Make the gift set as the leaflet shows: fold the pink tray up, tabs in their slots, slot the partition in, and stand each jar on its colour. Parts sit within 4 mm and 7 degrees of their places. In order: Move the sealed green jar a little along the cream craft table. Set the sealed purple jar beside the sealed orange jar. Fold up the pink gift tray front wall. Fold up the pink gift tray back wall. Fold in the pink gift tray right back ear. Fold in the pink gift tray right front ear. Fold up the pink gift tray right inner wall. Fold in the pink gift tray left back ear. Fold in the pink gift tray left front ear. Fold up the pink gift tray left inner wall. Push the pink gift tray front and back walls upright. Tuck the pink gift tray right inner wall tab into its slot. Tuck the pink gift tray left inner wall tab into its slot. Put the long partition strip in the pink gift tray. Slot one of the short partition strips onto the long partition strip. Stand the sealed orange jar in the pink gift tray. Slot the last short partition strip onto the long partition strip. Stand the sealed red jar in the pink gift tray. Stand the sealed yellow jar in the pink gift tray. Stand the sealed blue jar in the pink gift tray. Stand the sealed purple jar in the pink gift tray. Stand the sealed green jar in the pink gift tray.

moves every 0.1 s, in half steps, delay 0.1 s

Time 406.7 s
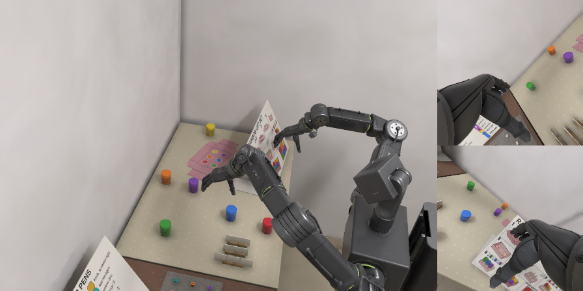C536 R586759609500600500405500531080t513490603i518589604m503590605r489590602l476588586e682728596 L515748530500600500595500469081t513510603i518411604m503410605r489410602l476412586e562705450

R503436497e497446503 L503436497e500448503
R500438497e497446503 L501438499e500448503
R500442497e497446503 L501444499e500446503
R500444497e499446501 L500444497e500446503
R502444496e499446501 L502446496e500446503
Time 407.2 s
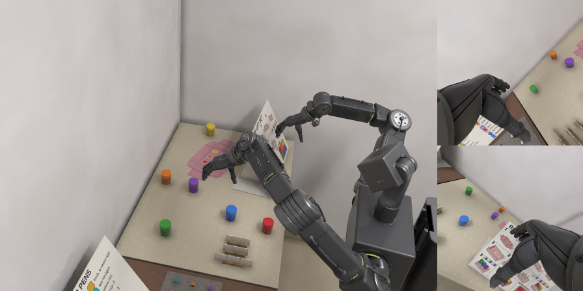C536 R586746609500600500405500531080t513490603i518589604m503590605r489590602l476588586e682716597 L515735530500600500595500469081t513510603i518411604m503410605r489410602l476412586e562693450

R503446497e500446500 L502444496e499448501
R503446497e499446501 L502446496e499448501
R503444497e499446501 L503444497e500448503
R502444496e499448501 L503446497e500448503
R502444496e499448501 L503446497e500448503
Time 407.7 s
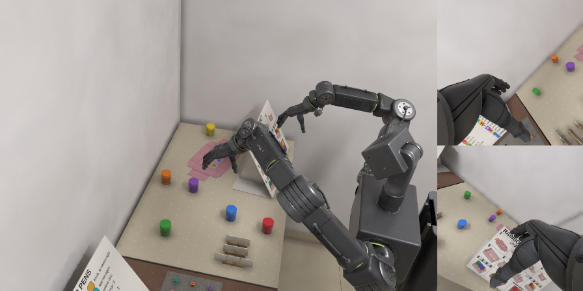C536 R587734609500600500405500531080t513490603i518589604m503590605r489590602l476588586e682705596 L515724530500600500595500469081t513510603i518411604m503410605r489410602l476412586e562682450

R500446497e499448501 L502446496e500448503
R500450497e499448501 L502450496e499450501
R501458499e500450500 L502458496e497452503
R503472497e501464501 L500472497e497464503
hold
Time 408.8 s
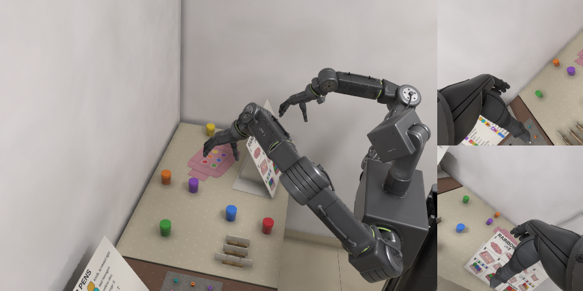C536 R587722609500600500405500531080t513490603i518589604m503590605r489590602l476588586e683691596 L515712530500600500595500469081t513510603i518411604m503410605r489410602l476412586e562668449

B502494504
B505487510
B508479516
B510471522
B513464527
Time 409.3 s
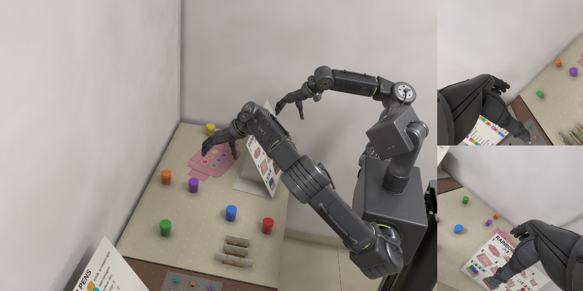C536 R581722614500600500404500527080t513490603i518589604m503590605r489590602l476588586e677691606 L513711532500600500596500473081t513510603i518411604m503410605r489410602l476412586e562668455

B515458531
B517453535
B519448539
B521444542
B523442545
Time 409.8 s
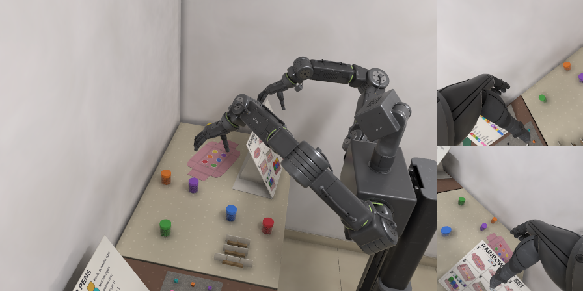C536 R564722629500600500401500515080t513490603i518589604m503590605r489590602l476588586e663691629 L506711540500600500599500485081t513510603i518411604m503410605r489410602l476412586e564668466

B524440546
B524438547
B523438547
B523439547
B522441545
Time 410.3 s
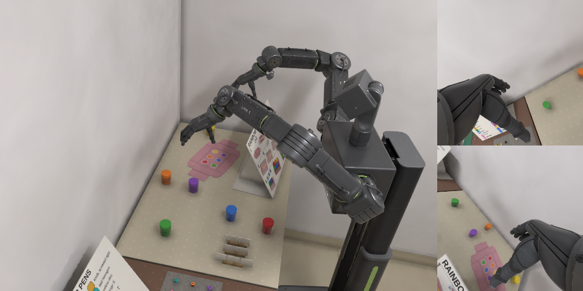C536 R536722647500600500400500499080t513490603i518589604m503590605r489590602l476588586e635691662 L494712549500600500600500501081t513510603i518411604m503410605r489410602l476412586e564668485

B521443543
B520447540
B518452536
B516457532
B514463528
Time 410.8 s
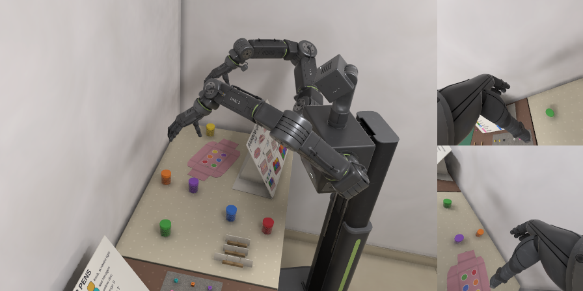C536 R509722659500600500401500483080t513490603i518589604m503590605r489590602l476588586e600691691 L482712555500600500599500517081t513510603i518411604m503410605r489410602l476412586e561668505

B511470523
B508477517
R505496495 B505484512
B503492506
B506496502
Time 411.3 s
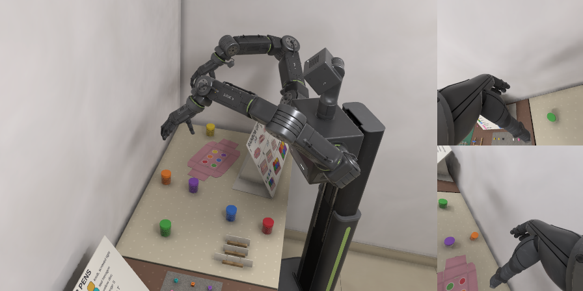C536 R498722662500600500403500478080t513490603i518589604m503590605r489590602l476588586e587691700 L478711557500600500597500523081t513510603i518411604m503410605r489410602l476412586e559668511

B516493500
B529487500
B537483500
B538483500
B531486500
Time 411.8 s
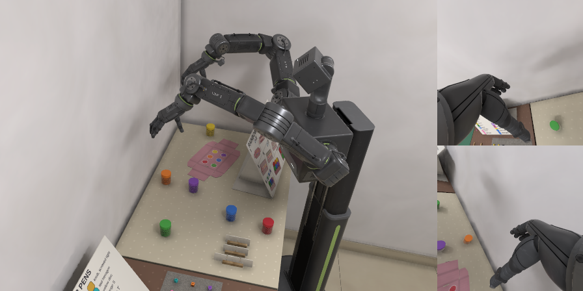C536 R485722664500600500403500478080t513490603i518589604m503590605r489590602l476588586e576691702 L465711559500600500597500523081t513510603i518411604m503410605r489410602l476412586e548668514

B517492500
hold
hold
hold
hold
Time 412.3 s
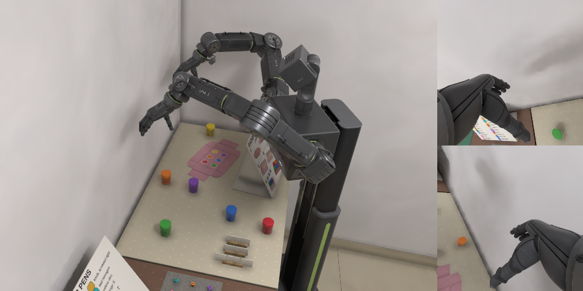C536 R481721665499600500403499478080t513490603i518589604m503590605r489590602l476588586e568691704 L461710560499600500597501523081t513510603i518411604m503410605r489410602l476412586e540667515

hold
hold
hold
hold
hold
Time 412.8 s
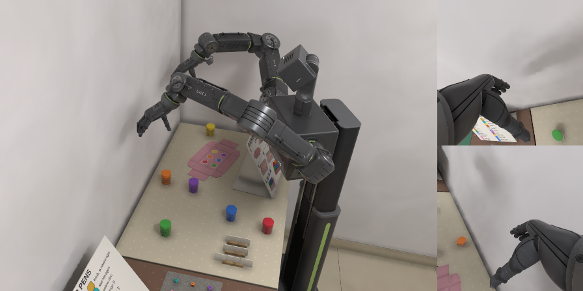C536 R478722666500600500403500478080t513490603i518589604m503590605r489590602l476588586e568691704 L458712561500600500597500523081t513510603i518411604m503410605r489410602l476412586e539668516

hold
hold
hold
R507510484500486500500t500504501i500496501m500496500r500496500l500497502 L507534494500510502500t500497501i500504501m500504500r500504500l500503502
R513524468500472502500t500509501i500491501m500491500r500491500l500493504 L514570489500520502500t500491501i500509501m500510500r500510500l500507504
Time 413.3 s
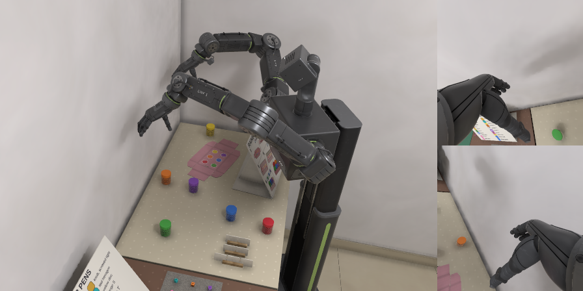C536 R478722666500600500403500477080t513490603i518589604m503590605r489590602l476588586e567691704 L458712561500600500597500522081t513510603i518411604m503411605r489410602l476412586e539668516

R518554451500462502500t500507501i500494501m500499500r500494500l500496502 L517608484500524502500t500492502i500507501m500502500r500506500l500504502
R517582441500460502500t500520503i500490502m500494501r500493500l500495502 L515626484500522502500t500479503i500510502m500506501r500506500l500505502e476550450
R517602437498464500500t500503500i500497500m500496500r500497500 L511634487500518502500t500498500i500502500m500504500
R517608437498466500500t500501499r500496500l500499501 L512634489500516502500t500501499i500502500m500504500r500504500l500501501
R518610436498470500500t500495498m500496499 L514634489500514500500i500499499m500503500
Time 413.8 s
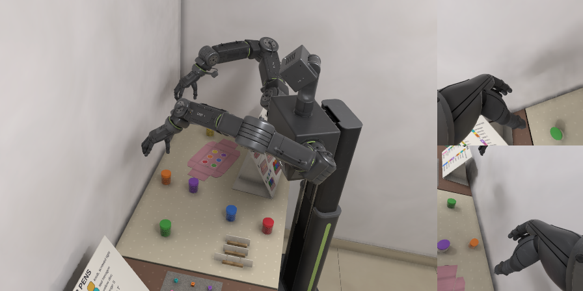C536 R481737655499600500412499453061t513505606i518577606m503580606r490580602l477578591e566696706 L460735558499600500600501507062t513496606i518423606m503420606r490420602l477422591e536675506

R520610436498472502500t500508500i500496500m500496500 L516634488500514500500t500501499i500499499m500500499e474552483
R520610436498474502500t501529497i500485500m500490499 L516636488500514500500t501482500i500508500m500506499e473554490
R520610436498474502500t500498500i500500499m500499500 L513636487500514502500t500500499i500501500m500501500e472560492
R519612438500474500500i500505499m500502500 L514636489500514502500t500503499e469580482
R519612438500474500500 L512636489502512502500e470598476
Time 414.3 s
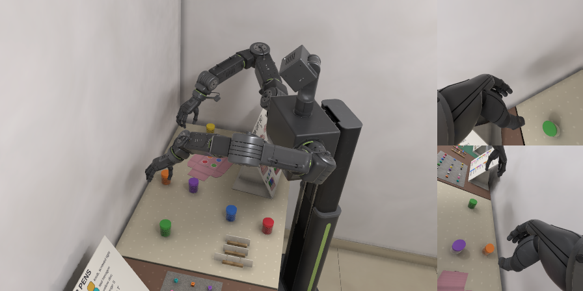C536 R485761642498600499423498436047t513513605i518572606m503574605r490578602l477579590e559703706 L462764556498600500600502497056t513493605i518425606m503424605r490422602l477421590e531686503

R517612439500476500500m500502500 L514636489502512502500i500498500
R517612439498476502500 L512636489502514502500e479614478
R517614441498474502500 L514634489500516502500e485616481
R518614443498472502500 L512634489500516502500
R518614445498470502500 L510628490500514502500
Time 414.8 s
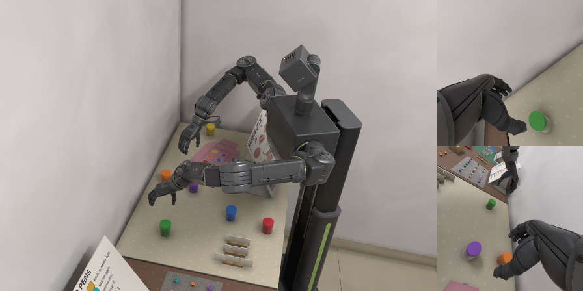C536 R488788629498600498438497422063t513501605i518577605m503577605r490578602l477579590e546724705 L465796554497600500599503486063t513498604i518422606m503423605r490422602l477421590e525712497

R517614447500470500500 L508616492500512502500
R514608454500472500500 L507580494
R512598462500476500500
R509568477498484502500
R506536488
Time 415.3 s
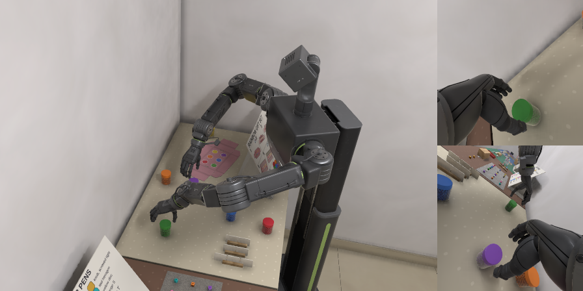C536 R490808620499600497453497412063t513501605i518577605m503577605r490578602l477579590e542740700 L465812553497600501598503480063t513498604i518422606m503423605r490422602l477421590e525725497

R503512495
hold
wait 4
R504498499 L503498497
R506496499 L505498497
hold
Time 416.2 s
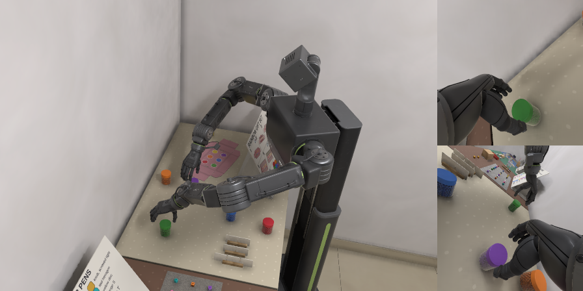C536 R491811619498600497455496411063t513501605i518577605m503577605r490578602l477579590e541743699 L465812553497600501598503480063t513498604i518422606m503423605r490422602l477421590e525725497

hold
hold
L502498500
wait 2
Rt500498500i499502501m500496499r500499500
Rt500495500i498506501m500478492r500486498l501493502
Rt500491499i496509499m501466478r501463483l503475501
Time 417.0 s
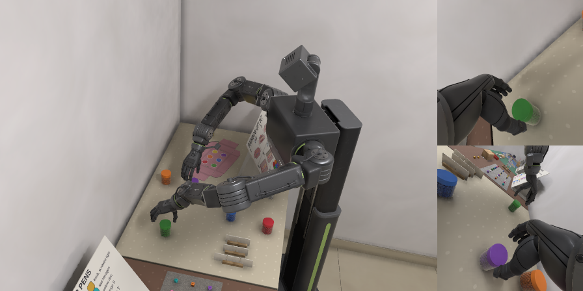C536 R491811619498600497455496411063t513501605i517578605m503576605r490578602l477579590e541743699 L466811553497600501598503480063t513498604i518422606m503423605r490422602l477421590e525725497

Rt500491499i496508498m502468465r502460466l506455484
Rt500493498i498506498m500482469r502474458l505462463
Rt500497499i498504499m501493481r501491471l502481463
Rm501498492l500498477
Rm500499496r500500496l500501493
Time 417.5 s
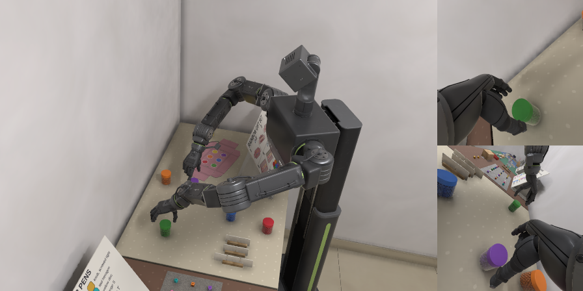C536 R491811619498600497455496411061t513490603i513589604m505537566r492534560l482531559e541743699 L466811553497600501598503480063t513498604i518422606m503423605r490422602l477421590e525725497

Rm500500498
Rl501500498 Lt500502501i499498500m500505499r500501500
Lt500505501i498494500m500519493r500514498l501507502
Lt500509500i496491499m501536475r501537483l503525501
Rl500501499 Lt500509498i496492498m502534463r502540466l506545484
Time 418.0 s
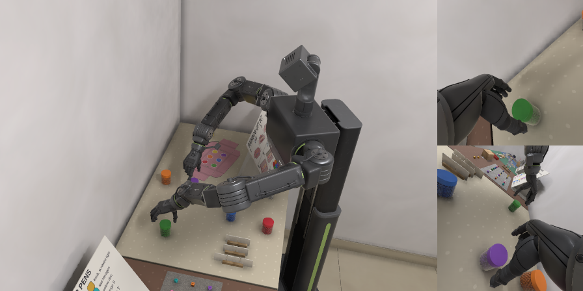C536 R491811619498600497455496411060t512490603i513588604m505537562r492534556l483532551e541743699 L466811553497600501598503480063t513502605i516418606m503436601r490431601l477425591e525725497

Li497495498m502519469r502527458l505538463
Lt500503499r501509471l502519463
Lm500502494l500502477
Lm500500496r500500496l500499493
Lm500500497
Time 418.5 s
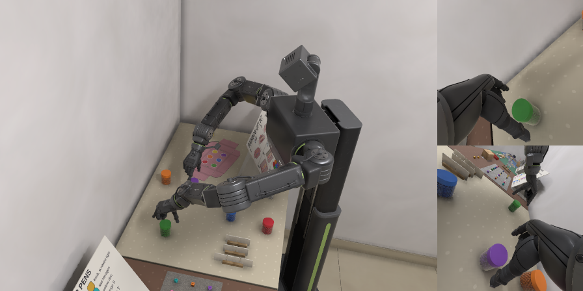C536 R491811619498600497455496411060t512490603i513588604m505537562r492534556l482533550e541743699 L466811553497600501598503480059t513510603i513414605m505463565r491466557l482468554e525725497

Ll501500498
hold
hold
Ll500499499
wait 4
R502506498t500510501i500494501 L502506498t500491501i500506500e497498507
R502512500i500489501 L504512499
R502518500t500508501i500495501 L504518499t500492501
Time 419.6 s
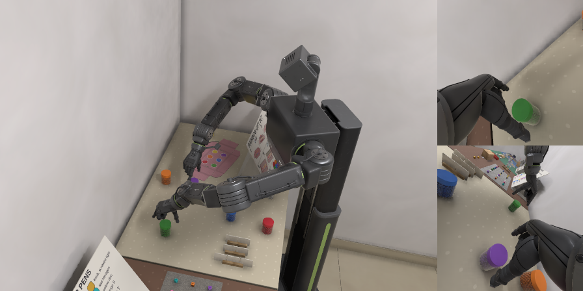C536 R491812619498600497455496411053t513495604i513584605m505537562r492534556l482533550e541744699 L466812553497600501598503480053t513506604i513417605m505463562r492467556l482467550e525725497

R502520500t500504500i500498499 L504520499t500498500i500502500
R504520499t500503501i500502500 L502520500t500487501i500513501m500500499r500500499l500500499
R504520499t500512501i500491501m500500499r500500499l500500499 L502520500t500498500i500504500m499500500r500499500l500501500
R502528500t500503500i500498500m500499500r500499500l500499500 L502528500t500498500i500503500m500500501l500500501
R502534500t500504499i500496499m500499500r500500501l500500501 L503534497t501487499i501513499m500500499r500500499l500500499
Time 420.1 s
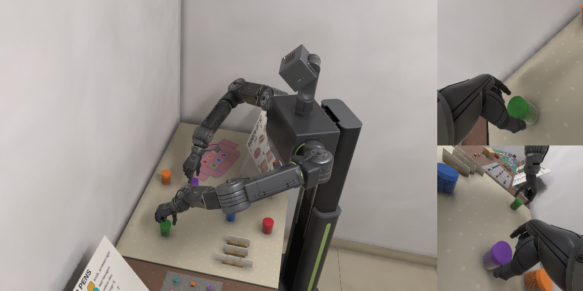C536 R491816619498600496455496411042t513503605i513579606m505537562r492534555l482533550e541745698 L466816553497600501598503480037t513495605i513428606m505463562r492466555l482467550e525728498

R502528500t500506499i500494499m500500501r500500501l500500501 L503528497t500500499i500502500m501500500r500501500l500499500
Rt500509500i500490500 Lt500497500i500504500
Rt500508500i500489500 Lt500493499i500509499
Rt501511499i501488499m500500499r500500499l500500499 Lt502473495i503529493m500500498r500499498l500500498
Rt503527493i503473493m500500497r500500497l501500498 L502498500t503459486i505540483m500500497r500500497
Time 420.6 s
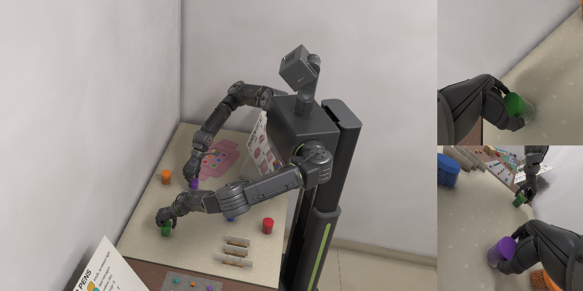C536 R491821619498600497455496411027t512513605i513568606m505536563r492534556l482533551e541748697 L466821553497600501598503480029t513490605i513434605m506463562r492467555l482467550e525732499

Rt504542483i505459483 Lt504456483i506542479l501500498
Rt504543481i505458481m500500497l501500498 Lt505454481i506543477m500500497r500500498l501499498
Rt505545479i505456479m500500497r500500498l501500498 Lt506456481r500500498
Rt506543480r500500498 Lt505461485i505540482m500500497r500500498l500500498
R503496497t506538484i504458483m500500497r500500498l500500498 L504496499t504468490i505536487r500500498l500500498
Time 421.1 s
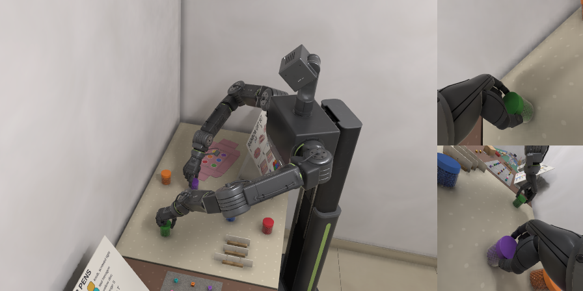C536 R491821619498600497455496411023t511517604i514568605m505537559r492534553l483533548e541748697 L466821553497600501598503480024t512486604i513435605m506463558r492466552l482466547e525732499

R503486497t505532488i503461487r500500498l500500498 L504486499t502475494i503531491m500500497r500500498
R500474502500502500500t505527491i503466490m500500497r500500498 L498474498t501480496i503526494r500500498l500500498
R486460518500512500500t503522494i501471493r500500498l500500498 L477454499t500484497i504520496m500500498r500499498e498476498
R468454538500526500500t503520495i499475494m500500498r500500498 L449444501t500486498i503515498m500499498l500499498e490476512
R447458563500534500500m500501498r500501498l500501499 L423454505t499489498i502511498e488490529
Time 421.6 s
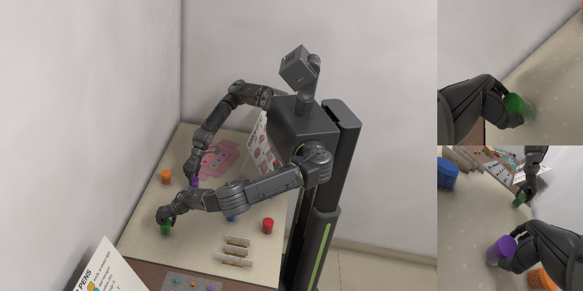C536 R490817620498600497453496412023t512516604i517567605m505537555r492533550l482533545e541746698 L465817553497600501598503480026t513489605i512437605m506463554r492466549l482466544e525730498

R432468581500536500500i501477495l500501499 L410476508t500484498i502516497r500499499e482520549
R424478591500536500500t502523494i502475495 L415510507t502474494i503526492e488548556
R421488596502534500500t503529491i504470492r500501499l500501499 L435538504t504462488i505536485m500500501r499499500l500500501e496566554
R421496596502536500500t503531490i505468491 L463544500t504458485i505539482e501562541
R423508593500536502500t502531490 L485534499m499500500r500499500e505548523
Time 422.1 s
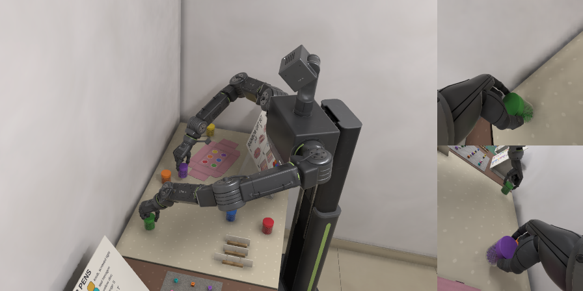C536 R474811638498600497431497428024t514515604i514567605m505538553r492535548l482534543e542738701 L447816555498600501598502480026t512489604i513437605m506462553r492465547l482465543e523736509

R432526581500534502500t503533489i503467489r499501499l500501500 L497524497t504461487i505537485m500500499l500500499
R447540565500532502500 L502518498t504466490i504533488r500499499
R468540540502522502500t503532489 Lt504473493i503528491
R486532520t509541482i492460481 L504504499t503479496i502521495
R497520505t514543479i489458478 Lt501484498i502516497
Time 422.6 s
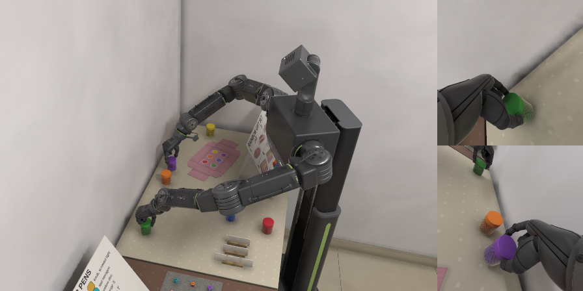C536 R462817652498600497417497444021t507517604i530563605m505538553r491536547l482535543e541742699 L446820554497600501598503480026t513488605i512437605m506462553r492464547l481465543e524741510

R502512500t517542479i493456477 Lt501487498i499514497
R503508497t516540482i501458482 Lt501488499i501512498
R503506497t509533487i502461487r500501500 Lt501485498i502515497
Rt501526492i504468492 Lt502476495i504522494m500500501l501500501
Rt494518495i504475495 Lt503465490i505532488r500500501
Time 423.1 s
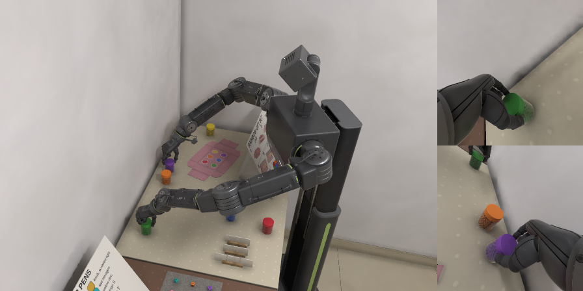C536 R461820653497600498417497445022t523518604i511568605m505538553r491536547l482535543e541744698 L446821554497600501598503480028t513490605i512437605m506462553r491464547l481465542e524741510

Rt492514497i502481497 Lt504460486i506537484
Rt492512498i502485498 Lt504459485i505539483
Rt495515497i503483497 Lt504461486i506537484m500500499r500500499
Rt499522494i504476495 Lt503465489i506534487l500500499
R502498500t500512498i501488499 Lt501482497i502518496
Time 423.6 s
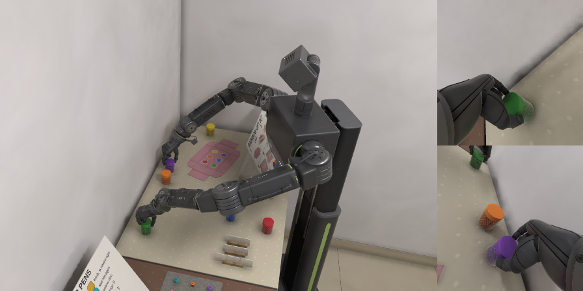C536 R461821653497600498417497445025t515515604i512567605m505538553r491536547l482535543e541744698 L446821554497600501598503480026t513488605i512437605m506462553r492464547l482465543e524741510

Rt502500500i499500500 Lt499500500i501500500m500500501r500500501l500500501
Rt501499500i499501500 L504500499t500501500i501499500r500500501l500500501
Rt501498500i500501500 Lt500501500i500499500
Rt500498500i500502500 Lt500501500i499499500
Rt501498500i500503500 Lt500502500i500498500
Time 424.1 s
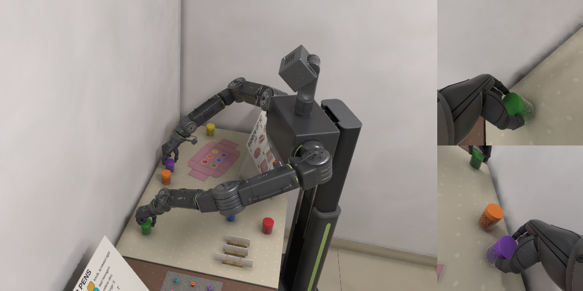C536 R461821653497600498417497445028t517513605i511569605m505538553r491536547l482535543e541744698 L446821554497600501598503480030t513491605i512434605m506462554r492464548l482465544e524741510

R504500499t499491500i501508500m500499504r500498502l500498502 Lt500507500i500492500m500501503r500500501l500500501
Rt497489500i501509500m500499506r500499502l500499502 Lt500509500i501488500m500501506r500503503l501502504
R504482499i501506500m500499506r500498506l501498504 L503482497t500507500i501491500m500501506r500502504
R502452498t497496500i501501500m500500505r500500504l501500503 L503452497t500503500m500500505r500501502l500501502
R502416502498504500500m500500504r500500502l500500502 L503440497r500500502l500500501
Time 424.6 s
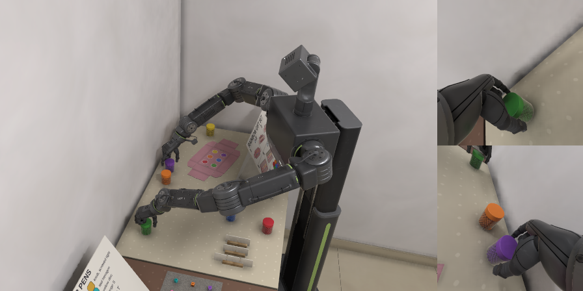C536 R462820653497600498417497445043t514502605i512578605m505536559r491534551l482533546e541742699 L446820554497600501598503480044t513499605i513423605m506464560r492466551l482467547e524739509

R502390510496510501500r500500502l500500501 L504454499t500499500r500500502l500500501
R503376522490518500500l500500501
R504372534486528501500l500500501 Lm500500501r500500502l500500501
R506378546480534502500r500500502l500500501 Lr500500502l500500501
R512390553478538503500l500500501 Ll500500501
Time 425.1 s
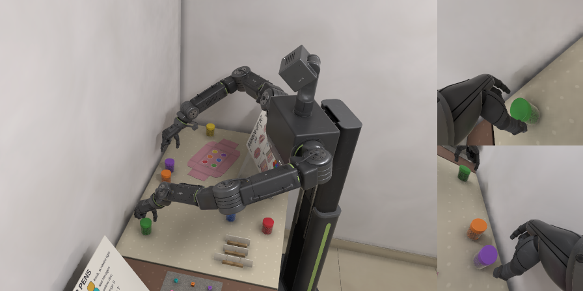C536 R461799657496600494412494453043t513501605i512577605m505536562r491534554l482534548e545730704 L446813554497600501598503480043t513499605i513423605m506463562r492466554l482467548e523736507

R518408553479540505500 Ll501500501
R526428552483542506500
R539458538487544505500l501500501
R554490523490544502500 Ll500500501
R566526500496542499500
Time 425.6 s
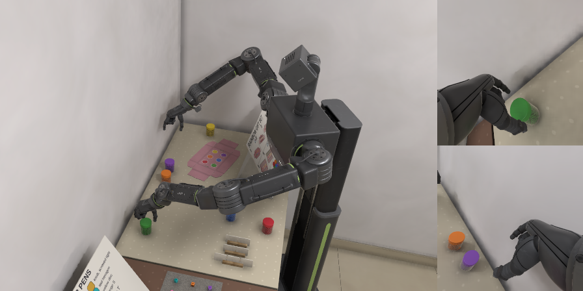C536 R466780668488598483402486486043t513501605i512577605m505536562r491534555l482533550e556706706 L446813554497600501598503480043t513499605i513423605m506463562r492466555l482467550e523736507

R573560479501542496500l500499500
R573582459507538494500
R570594447509534494500
R564598440512528491500
R562600437512526489500
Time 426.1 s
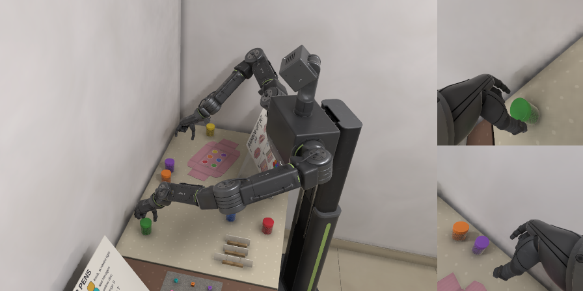C536 R479793664487598487401489511043t513501605i512577605m505536562r492534555l482533550e557712707 L446813554497600501598503480043t513499605i513423605m506463562r492466555l482467550e523736507

R557602436513524485500
R555604434513524485500
R550602440511522485500
R543596445510518488500
R534574458506512492500
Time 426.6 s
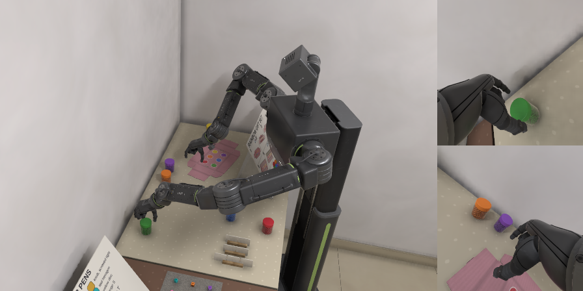C536 R492817650496600498405497530043t513501605i512577605m505536562r492534555l482533550e543736702 L446813554497600501598503480043t513499605i513423605m506463562r492466555l482467550e523736507

R521546475
R511522487
hold
hold
hold
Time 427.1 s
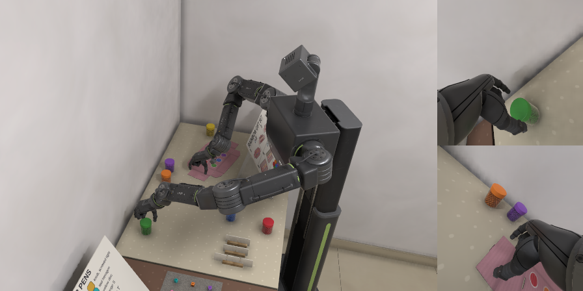C536 R495825646498600501406498533043t513501605i512577605m505536562r492534555l482533550e540742699 L446813554497600501598503480043t513499605i513423605m506463562r492466555l482467550e523736507

hold
Rt500496500i501506499m500501505r500499501
Rt500485497i502517495m499509519r500501513l501500504
Rt498475491i504524490m498539534r498520536l499506525
Rt500474486i504524487m498566525r495555538l495535538
Rt500482487i503517489m499564507r496574517l490566520
Rr500557497l491565495
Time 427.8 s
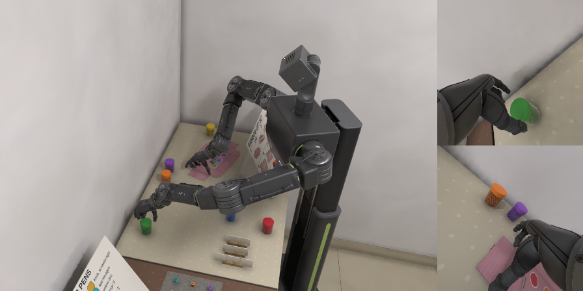C536 R495825646498600500406498533080t512478597i516601596m503571598r489553592l481539577e540742699 L446813554497600501598503480043t513499605i513423605m506463562r492466555l482467550e523736507

Rt500497496l498537484
Rr502508495l502511490
R502500500t500502503i500497503m500497503r501497503l503499502
R502514498t500504504i500495504m500495504
R503530497t500504504i500494504m500495504r500495504l501498502
